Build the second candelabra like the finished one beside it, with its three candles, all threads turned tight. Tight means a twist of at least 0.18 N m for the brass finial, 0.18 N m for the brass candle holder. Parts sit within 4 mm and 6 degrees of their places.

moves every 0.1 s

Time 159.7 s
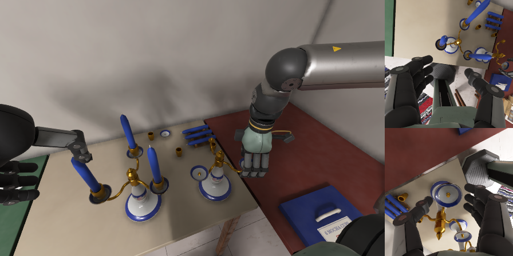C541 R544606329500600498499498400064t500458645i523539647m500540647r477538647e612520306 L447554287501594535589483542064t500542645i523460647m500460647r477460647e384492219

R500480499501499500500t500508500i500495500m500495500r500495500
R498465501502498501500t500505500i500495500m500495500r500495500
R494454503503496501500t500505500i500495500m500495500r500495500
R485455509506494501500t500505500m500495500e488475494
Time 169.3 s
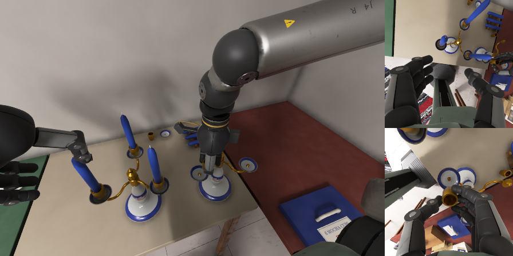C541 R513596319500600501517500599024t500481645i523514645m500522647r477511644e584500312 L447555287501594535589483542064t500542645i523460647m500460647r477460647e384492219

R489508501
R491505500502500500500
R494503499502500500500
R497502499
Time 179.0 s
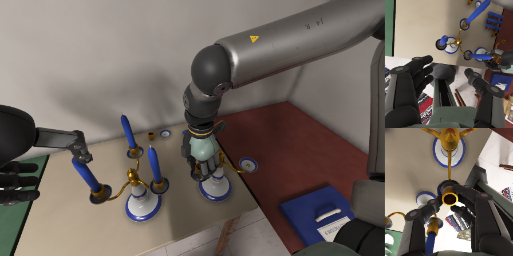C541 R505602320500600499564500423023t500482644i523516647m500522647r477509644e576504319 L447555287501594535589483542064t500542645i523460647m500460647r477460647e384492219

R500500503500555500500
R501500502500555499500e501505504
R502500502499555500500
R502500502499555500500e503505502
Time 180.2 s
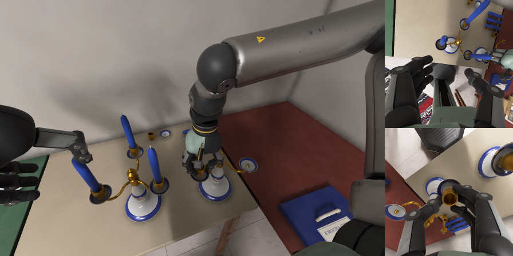C541 R508602322499600500402499522024t500481644i523516647m500523647r477509644e580511322 L447555287501594535589483542064t500542645i523460647m500460647r477460647e384492219

R502500497500555499500r500501500e499493496
R502500497500552499500i500501500m500501500r500502500
R501499497500533500500t500499500i500501500m500501500
R501500499500509500500t500497500i500504500m500503500r500504500
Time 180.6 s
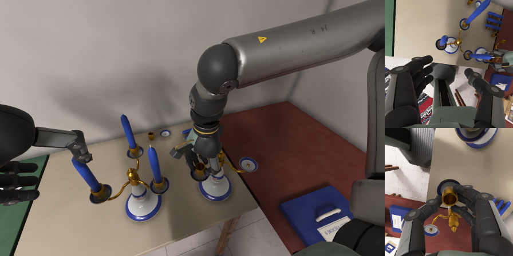C541 R509602322500600501438500579027t500480645i523517647m500524647r477510644e580510321 L447555287501594535589483542064t500542645i523460647m500460647r477460647e384492219

R500500501500479500500t500493500i500510500m500507500r500510502e498495498
R499499501500456501500t500490500i500512500r500514502
R498498501501446501500t500494500i500508500m500503499r500512502
R498499501501445501500i500503500m500499499r500508501e496496498
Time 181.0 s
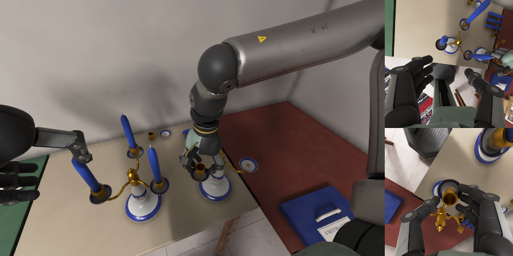C541 R508602322500600500407499537041t500472645i523528647m500530647r477522646e580509320 L447555287501594535589483542064t500542645i523460647m500460647r477460647e384492219

R497500501501445500500i500499500m500497499r500505501
R497500500501444500500
R497499499500445500500m500498500
R498499498500445500500
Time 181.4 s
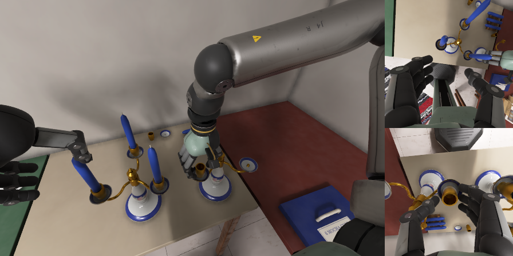C541 R507602323500600500410500457039t500471645i523527647m500528646r477527647e578507320 L447555287501594535589483542064t500542645i523460647m500460647r477460647e384492219

R498500497501445501500
R498500497501445501500
R498499497501445500500e495494498
R498499497501444500500
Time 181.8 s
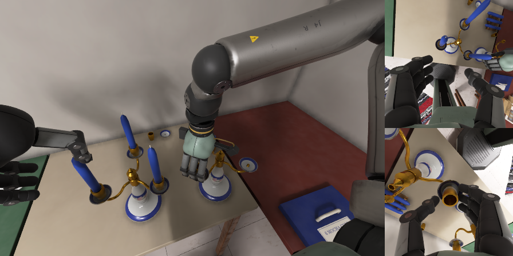C541 R506602322500600500471500404038t500472645i523527647m500527646r477527647e576506319 L447555287501594535589483542064t500542645i523460647m500460647r477460647e384492219

R499499496500445500500e497494497
R500499496500445501500e498494496
R501499496501446501500e499494496
R502500496501446501500e498495496
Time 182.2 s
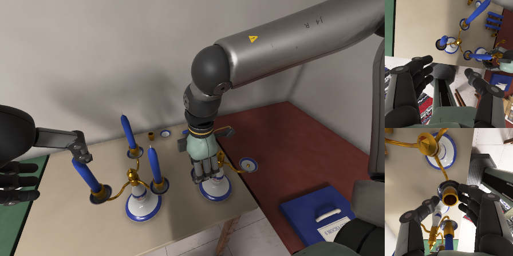C541 R506602321500600500550500414038t500472645i523527647m500527646r477527647e576503318 L447555287501594535589483542064t500542645i523460647m500460647r477460647e384492219

R501499496501445501500e499495496
R502499497501444501500e499496496
R503500497501445500500
R503499498501444500500
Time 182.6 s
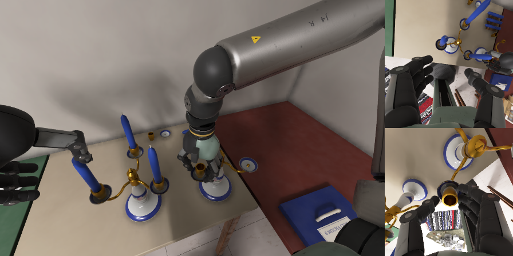C541 R506602320500600500598500479038t500472645i523527647m500527646r477527647e576501316 L447555287501594535589483542064t500542645i523460647m500460647r477460647e384492219

R503499498501445501500e501495496
R503499498500445501500
R504499499501445500500
R503500501501445501500e500496495
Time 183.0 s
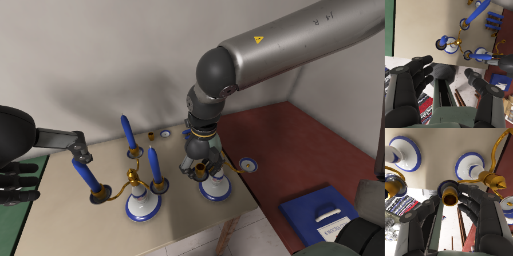C541 R507603319500600500581500558038t500471645i523527647m500527646r477527647e576499314 L447555287501594535589483542064t500542645i523460647m500460647r477460647e384492219

R503500501500445501500
R503499501501445500500t500501500i500498500m500499500r500498500
R502499501501445500500t500505500i500494500m500495500r500495500
R501499501501448501500t500508500i500491500m500492500r500491500e498495496
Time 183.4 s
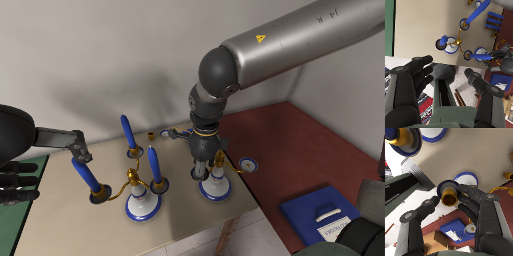C541 R508602320500600500512500599036t500472645i523525647m500526646r477525647e576497313 L447555287501594535589483542064t500542645i523460647m500460647r477460647e384492219

R501499501500469501500t500511500i500489500m500489500r500489500
R501499500500488500500t500511500i500494500m500501500r500489500
Rt500499500i500494500r500495500
Rt500503499i500498499m500496499r500499499
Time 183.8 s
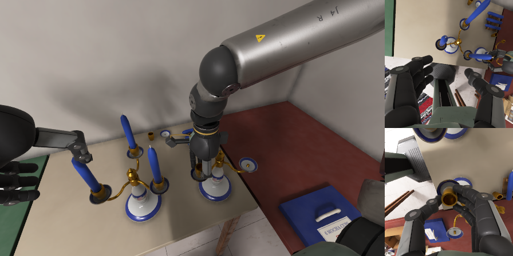C541 R508602321500600500484500599027t500479646i523516647m500524647r477514647e576496312 L447555287501594535589483542064t500542645i523460647m500460647r477460647e384492219

R500500499500504500500t500508497i500496498m500490498r500499499
R500500498500523500500t500514495i500494498m500489498r500496498
R500500497500543500500t500512496i500496499m500492498r500497499
R499499496500554500500m500492498e500504504
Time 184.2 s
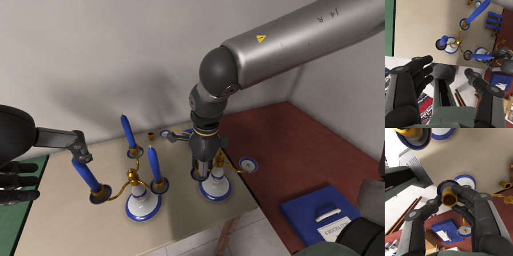C541 R508602320500600500516500599025t500480645i523514646m500522647r477512645e577498313 L447555287501594535589483542064t500542645i523460647m500460647r477460647e384492219

R498499497499556500500i500496499m500491498r500499500e498503503
R498500498499556500500t500513495i500495498m500489497r500498499
R498500498499555500500t500514495i500494498m500488497r500497499
R497500499500556500500t500515494e497504504
